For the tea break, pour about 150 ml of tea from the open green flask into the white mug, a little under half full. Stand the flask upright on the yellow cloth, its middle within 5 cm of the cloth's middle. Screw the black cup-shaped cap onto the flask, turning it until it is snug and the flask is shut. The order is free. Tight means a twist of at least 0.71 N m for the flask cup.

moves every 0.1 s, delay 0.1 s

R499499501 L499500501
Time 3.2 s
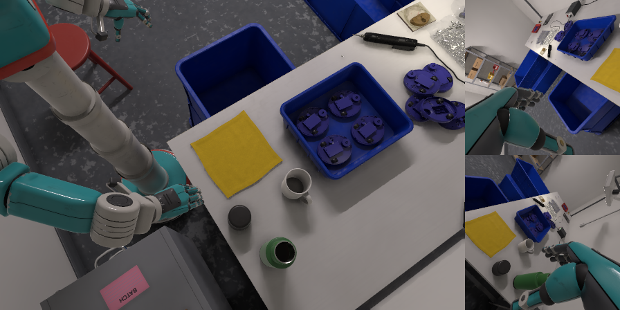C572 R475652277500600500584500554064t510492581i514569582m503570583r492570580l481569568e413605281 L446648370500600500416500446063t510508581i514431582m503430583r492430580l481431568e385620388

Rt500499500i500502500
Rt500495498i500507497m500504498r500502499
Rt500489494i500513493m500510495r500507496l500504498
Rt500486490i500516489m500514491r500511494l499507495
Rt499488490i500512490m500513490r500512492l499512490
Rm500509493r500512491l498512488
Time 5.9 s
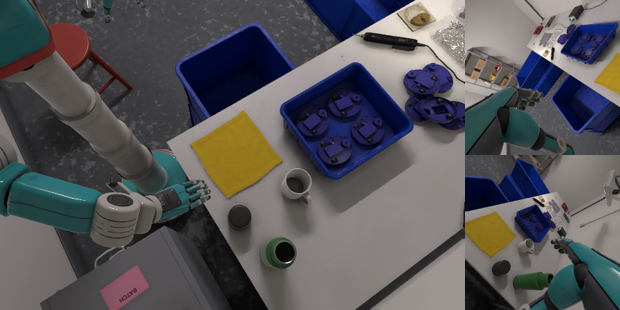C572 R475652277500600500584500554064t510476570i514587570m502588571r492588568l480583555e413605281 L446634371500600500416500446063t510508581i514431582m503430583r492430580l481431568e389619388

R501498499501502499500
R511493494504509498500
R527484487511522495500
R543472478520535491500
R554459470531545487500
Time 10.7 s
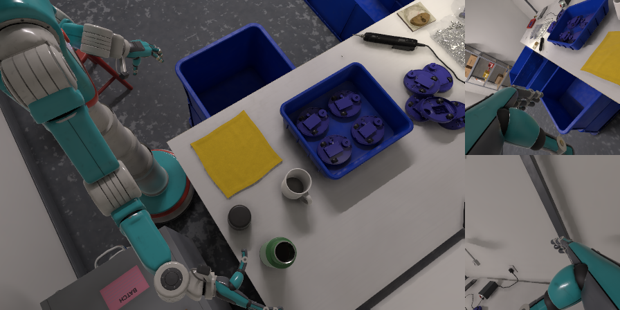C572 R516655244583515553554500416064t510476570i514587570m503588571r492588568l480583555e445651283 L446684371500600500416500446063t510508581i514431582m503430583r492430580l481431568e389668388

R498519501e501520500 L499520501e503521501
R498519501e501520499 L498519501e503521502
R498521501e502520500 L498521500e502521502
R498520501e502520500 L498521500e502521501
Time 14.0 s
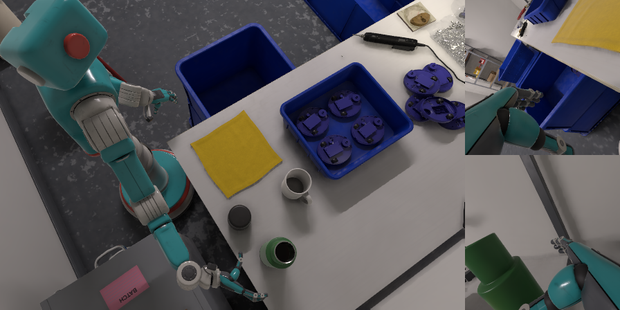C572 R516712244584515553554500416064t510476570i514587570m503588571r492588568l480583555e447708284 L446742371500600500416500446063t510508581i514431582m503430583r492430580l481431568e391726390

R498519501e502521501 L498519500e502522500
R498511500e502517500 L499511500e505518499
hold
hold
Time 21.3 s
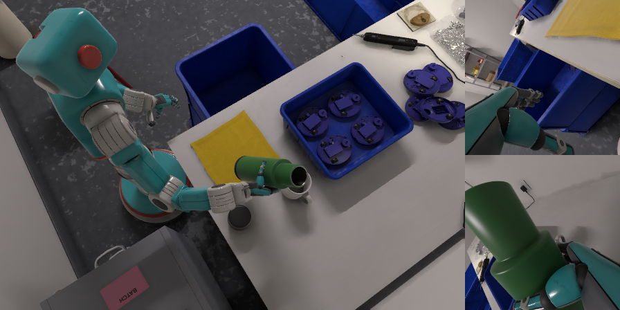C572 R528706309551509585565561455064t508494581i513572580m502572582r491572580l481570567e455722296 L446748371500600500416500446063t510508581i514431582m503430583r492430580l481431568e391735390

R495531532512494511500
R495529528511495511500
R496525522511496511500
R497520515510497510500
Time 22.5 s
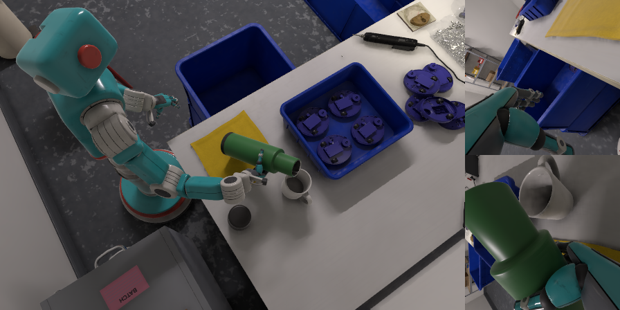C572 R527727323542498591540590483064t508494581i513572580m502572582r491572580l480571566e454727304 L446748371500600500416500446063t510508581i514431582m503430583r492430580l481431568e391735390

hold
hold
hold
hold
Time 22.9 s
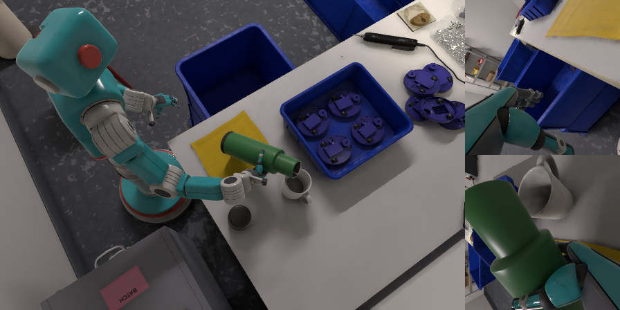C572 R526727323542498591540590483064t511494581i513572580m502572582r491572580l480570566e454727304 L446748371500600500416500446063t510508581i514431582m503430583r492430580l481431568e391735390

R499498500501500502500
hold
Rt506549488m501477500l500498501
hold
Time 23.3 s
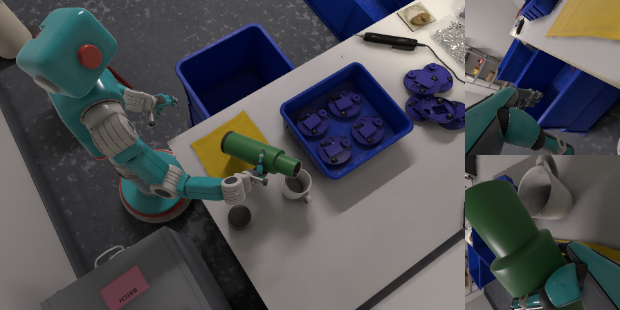C572 R527727322542498591539590483064t511494581i513572580m502572582r491572580l480570567e454727304 L446748371500600500416500446063t510508581i514431582m503430583r492430580l481431568e391735390

hold
R498497500t505549489i500473503r501483502
R498497500501500502500
R497496500502499504500
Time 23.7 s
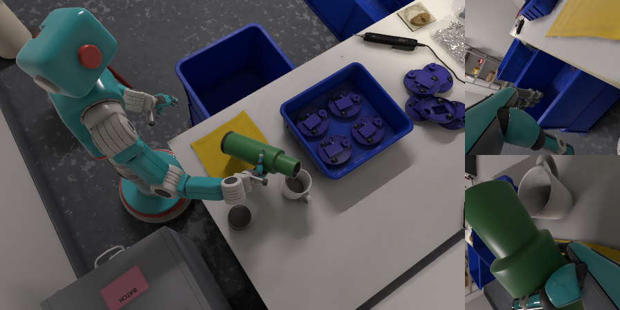C572 R527727322542499591539591483064t509494581i514572580m503572582r491572580l480570566e454727304 L446748371500600500416500446063t510508581i514431582m503430583r492430580l481431568e391735390

R495496500503498505500
R495495500503499506500
R496495500503499507500
R497494500504499507500
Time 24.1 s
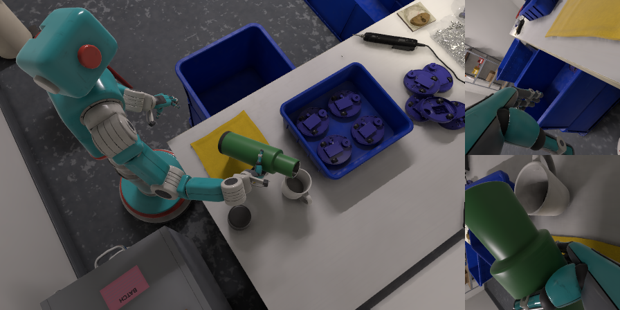C572 R525726322541498591532594487064t509495581i514572580m503573582r492572580l481570566e455726303 L446748371500600500416500446063t510508581i514431582m503430583r492430580l481431568e391735390

R497494500504499506500
R497493500503500506500
R498493500503500506500
R499493500503500506500
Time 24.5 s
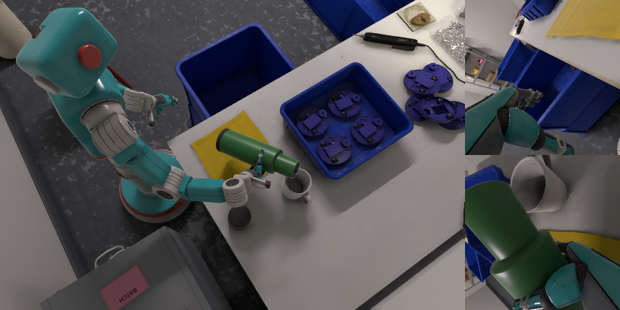C572 R525724322540498592525596491064t509495581i514573580m503573582r492572580l481570566e456725303 L446748371500600500416500446063t510508581i514431582m503430583r492430580l481431568e391735390

R499494500503500505500i498473503m500476500r500482503l501497502
R499494501503500505500
R499494501503500505500
R499494500503500504500
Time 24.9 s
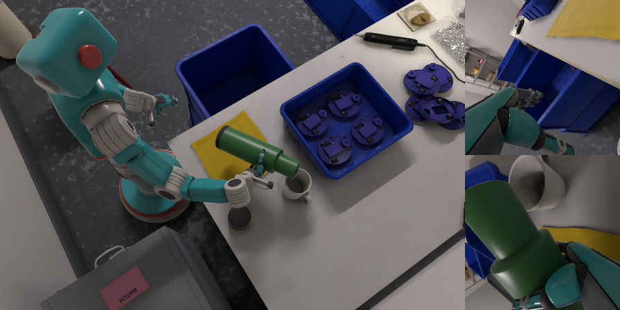C572 R525722322540497591519598495064t509495581i513573580m502573582r491572580l481570567e458723302 L446748371500600500416500446063t510508581i514431582m503430583r492430580l481431568e391735390

R498495500503500504500
R498495500503500504500
R499494500503500504500
R499494500502500504500
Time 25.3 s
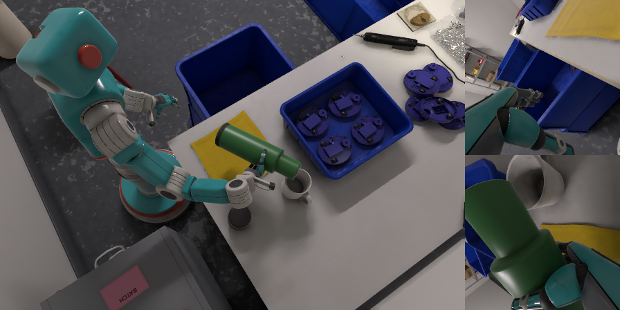C572 R525721322540496591515599498064t510495581i513573580m502573582r491572580l481570567e459723302 L446748371500600500416500446063t510508581i514431582m503430583r492430580l481431568e391735390

R499495500502500504500
hold
R498497501501500502500
hold
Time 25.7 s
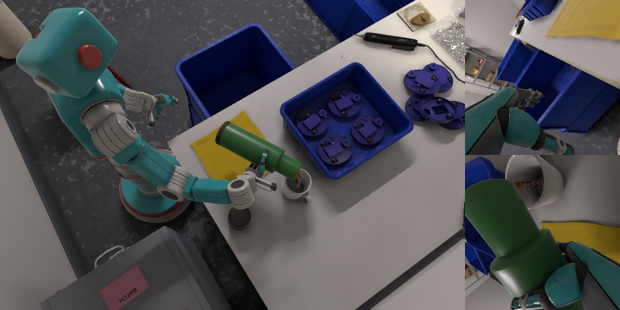C572 R525720322541496591511599500064t511495582i513573580m502572582r491572580l481570567e460722302 L446748371500600500416500446063t510508581i514431582m503430583r492430580l481431568e391735390

Rt503549489i500473503r501482503
hold
hold
hold
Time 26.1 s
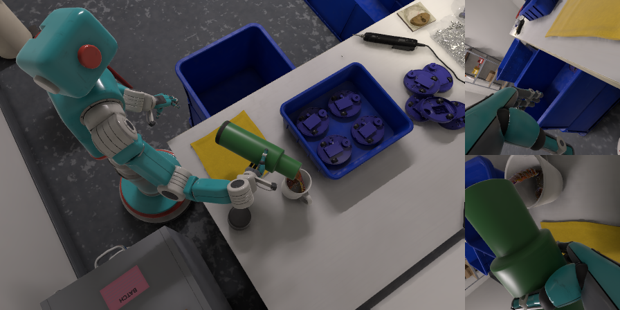C572 R525720322541496591511599500064t510495582i513573580m502573582r492572580l481570567e460722302 L446748371500600500416500446063t510508581i514431582m503430583r492430580l481431568e391735390

hold
hold
hold
hold
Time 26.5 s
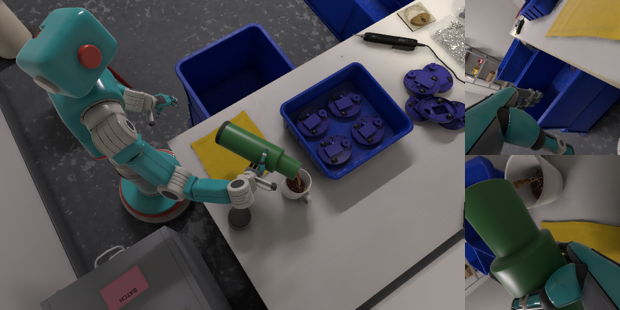C572 R525720322541496591511599500064t510495582i513573580m503573582r492572580l481570567e460722302 L446748371500600500416500446063t510508581i514431582m503430583r492430580l481431568e391735390

Rt503549489l500497502
hold
hold
R499497500501500501500l500495503
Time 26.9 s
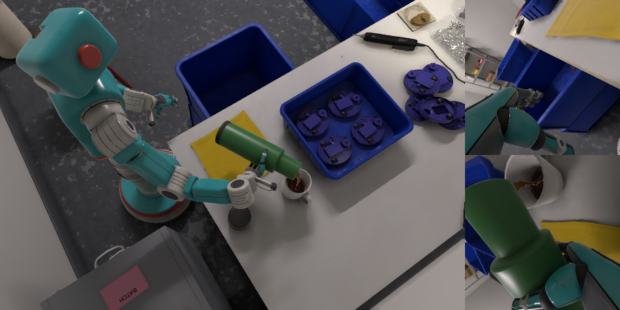C572 R525720322541496591511599500064t510495581i513573580m503573582r492572580l481570567e460722302 L446748371500600500416500446063t510508581i514431582m503430583r492430580l481431568e391735390

R499497500502500502500
hold
R498497500
hold
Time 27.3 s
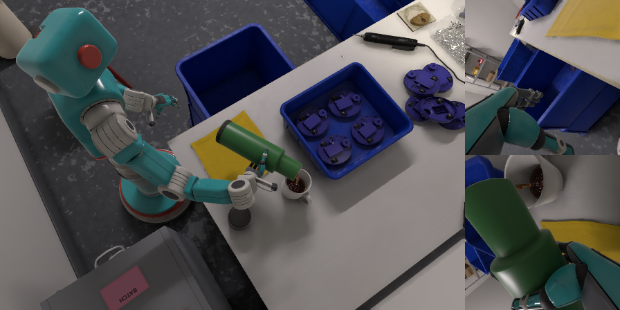C572 R526719322541495591510600501064t510495581i513573580m503572582r492572580l481570567e461721302 L446748371500600500416500446063t510508581i514431582m503430583r492430580l481431568e391735390

hold
R498500501499500499500
R498503501497500496500
R498506501495500492500
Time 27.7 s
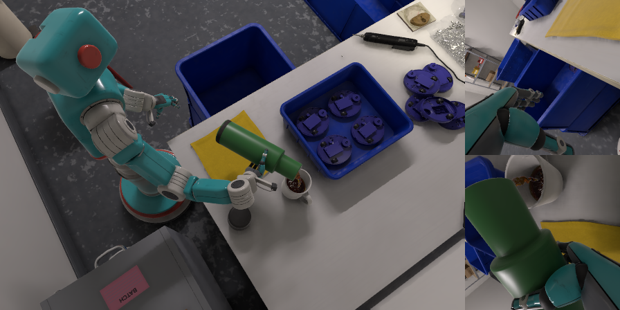C572 R525720322541496591513599499064t510495581i513573580m502572582r491572580l481569567e460722302 L446748371500600500416500446063t510508581i514431582m503430583r492430580l481431568e391735390

R498508500494500489500t502549489l502496502
R498509500493500487500
R497509501493500487500
R497508501494500489500
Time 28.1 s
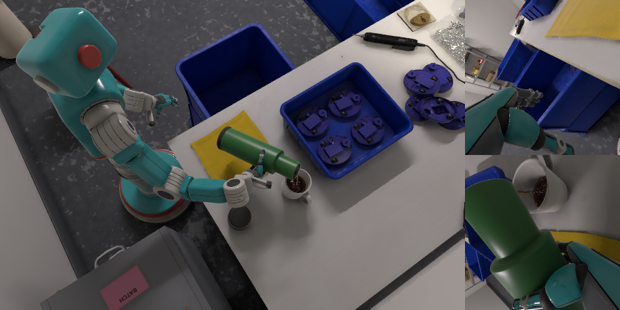C572 R525725322540498592531594489064t509495581i513573580m503572582r492572580l481570567e455725303 L446748371500600500416500446063t510508581i514431582m503430583r492430580l481431568e391735390

R498506501495500492500
R498503501497500496500
hold
hold
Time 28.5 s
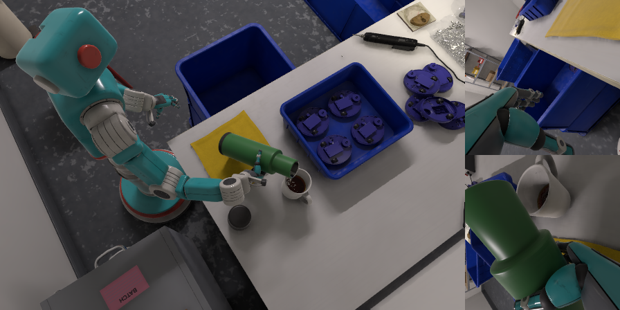C572 R525727322540500592539590483064t508495581i513573580m503573582r492572580l481570567e453727303 L446748371500600500416500446063t510508581i514431582m503430583r492430580l481431568e391735390

R499498500
hold
Rt505549489l500495503
hold
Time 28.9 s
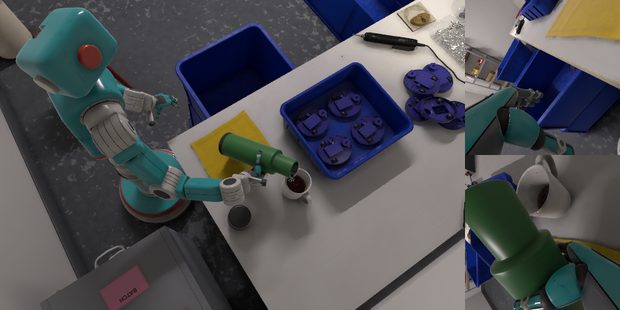C572 R525727322540500592539591483064t508495581i513573580m503573582r492572580l481570567e453727303 L446748371500600500416500446063t510508581i514431582m503430583r492430580l481431568e391735390

hold
hold
hold
R498498500501500502500
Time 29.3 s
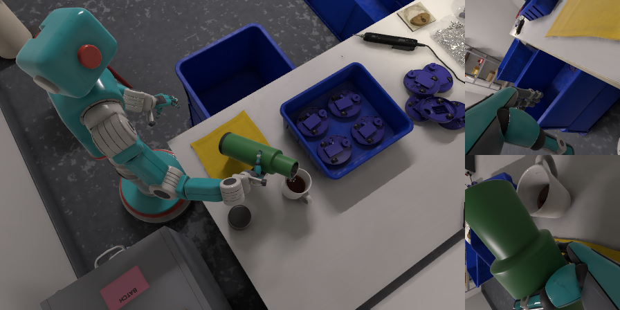C572 R525727322540500592539591483064t508495581i513573580m503573582r492572580l481570567e453727303 L446748371500600500416500446063t510508581i514431582m503430583r492430580l481431568e391735390

R498497501502500504500
R499496501503500505500
R499496500504500506500t506549489
R498496500504499506500
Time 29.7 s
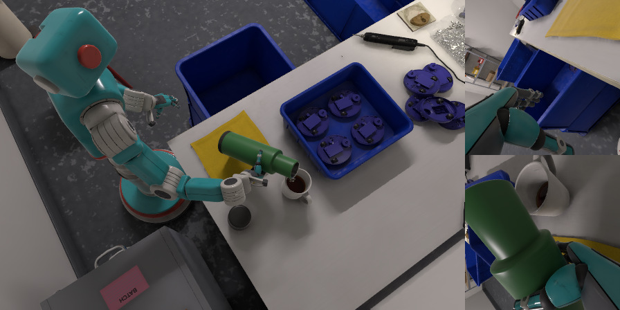C572 R525726322540499592534593486064t508495581i513573580m503573582r492572580l481570567e455726303 L446748371500600500416500446063t510508581i514431582m503430583r492430580l481431568e391735390

R498496501504499506500
R499495501503500506500
R499494500503500506500
R498494500503500506500
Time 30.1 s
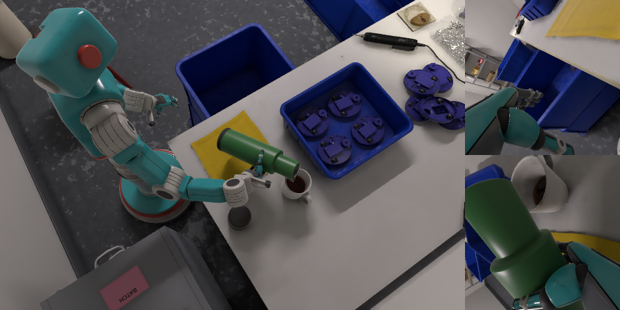C572 R525725322539498592527596490064t510495581i513573580m503572582r492572580l481570567e456725303 L446748371500600500416500446063t510508581i514431582m503430583r492430580l481431568e391735390

R498494500504500506500
R499493500504500505500
R499493500503500505500
R499494501502500505500
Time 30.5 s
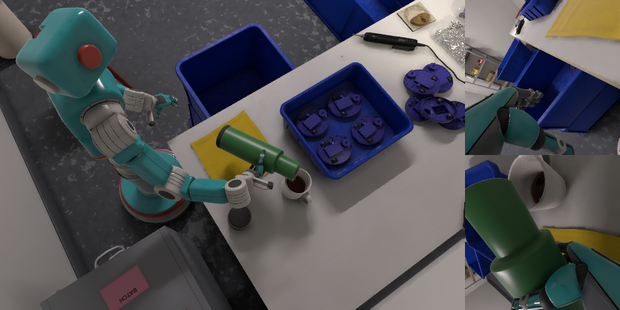C572 R525723322540497592520598495064t510494581i513573580m503572582r492572580l481570567e458724302 L446748371500600500416500446063t510508581i514431582m503430583r492430580l481431568e391735390

R498495501502500504500
R498495500503500504500
R499495500503500504500
R499495500503500504500
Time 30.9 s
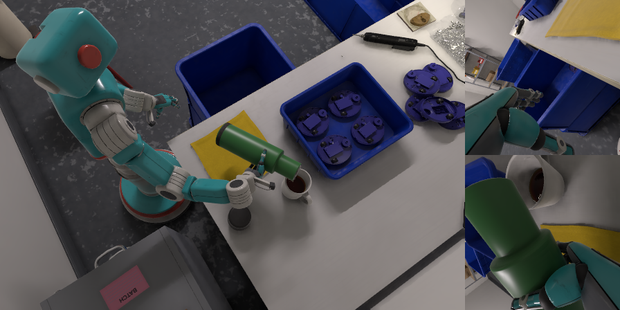C572 R525722322540496592515599498064t511494581i513573580m503572582r492572580l481569567e459723302 L446748371500600500416500446063t510508581i514431582m503430583r492430580l481431568e391735390

R499495500502500504500
R499495500502500504500t503549489l500497502
R499495500502500503500
R498495500502500503500
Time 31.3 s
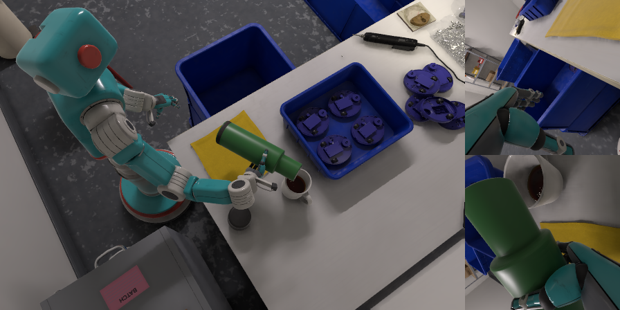C572 R526720322540496592510599500064t511494581i513573580m503572582r492572580l481569567e461722302 L446748371500600500416500446063t510508581i514431582m503430583r492430580l481431568e391735390

hold
hold
R499498501501500501500
hold
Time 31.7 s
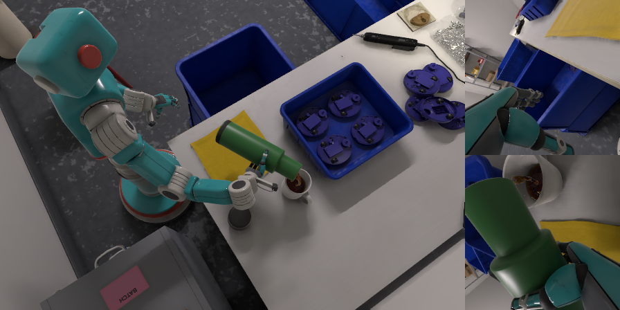C572 R526720322540496592509600501064t511494581i513573580m503572582r492572580l481569567e461721302 L446748371500600500416500446063t510508581i514431582m503430583r492430580l481431568e391735390

Rt502549489l501497502
hold
hold
hold
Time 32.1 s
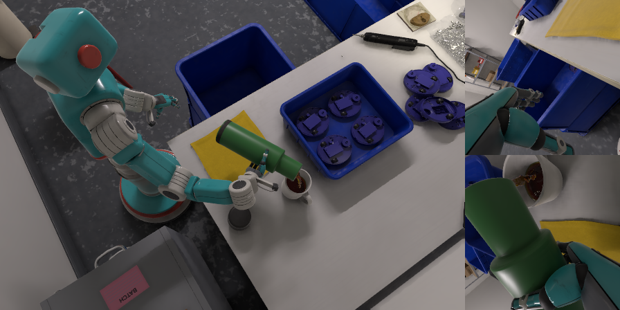C572 R526720322540496592508600501064t510494581i513573580m503572582r492572580l481569567e461721302 L446748371500600500416500446063t510508581i514431582m503430583r492430580l481431568e391735390

hold
hold
hold
Rt501549489
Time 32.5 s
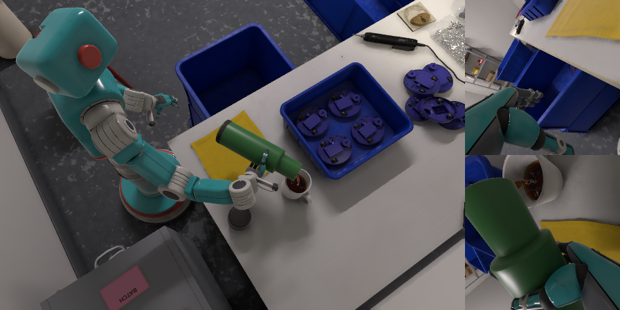C572 R526720322540496592508600501064t510494581i513573580m503572582r492572580l481569567e461721302 L446748371500600500416500446063t510508581i514431582m503430583r492430580l481431568e391735390

hold
hold
R498500500499500498500
R498503500497500494500
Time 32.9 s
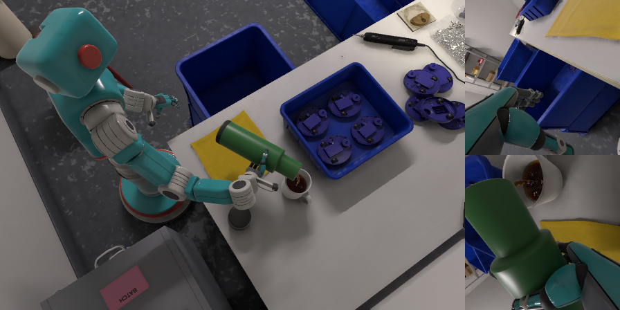C572 R526720322540496592510600500064t509494581i513573580m503572582r492572580l481570567e461721302 L446748371500600500416500446063t510508581i514431582m503430583r492430580l481431568e391735390

R498506501495500491500
R498508501493500489500
R497508501493500488500
R497508500493500488500
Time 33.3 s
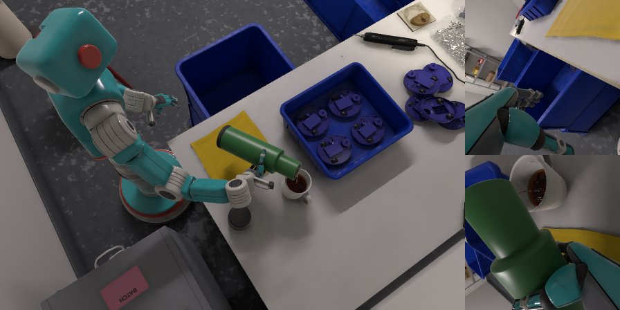C572 R526723322539498592524597492064t509495581i513573580m503572582r492572580l481570567e458723302 L446748371500600500416500446063t510508581i514431582m503430583r492430580l481431568e391735390

R498507500494500490500
R498505501496500493500
hold
hold
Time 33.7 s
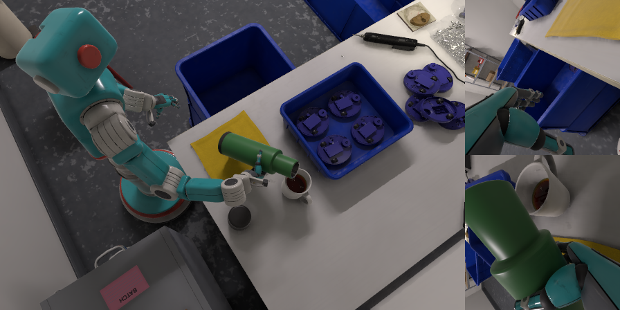C572 R525727322539500592537592485064t507495581i513573580m503573582r492572580l481570567e454726303 L446748371500600500416500446063t510508581i514431582m503430583r492430580l481431568e391735390

R499498500
hold
Rt505549489
hold
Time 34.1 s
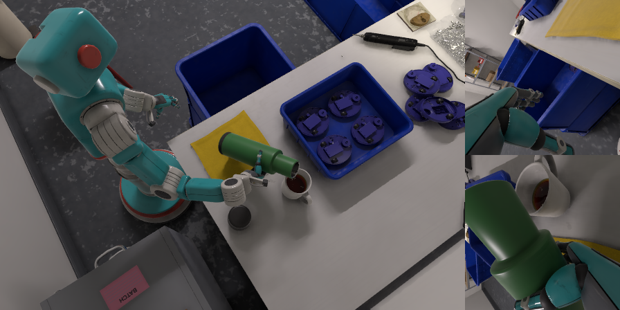C572 R525727322539500592537592485064t507495581i513573580m503573582r492572580l481570567e454726303 L446748371500600500416500446063t510508581i514431582m503430583r492430580l481431568e391735390

hold
hold
Rt506549489
hold
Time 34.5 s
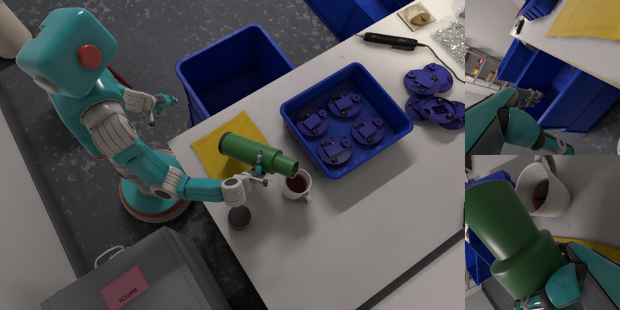C572 R525727322539500592537592485064t508495581i513573580m503573582r492572580l481570567e454726303 L446748371500600500416500446063t510508581i514431582m503430583r492430580l481431568e391735390

hold
hold
hold
hold
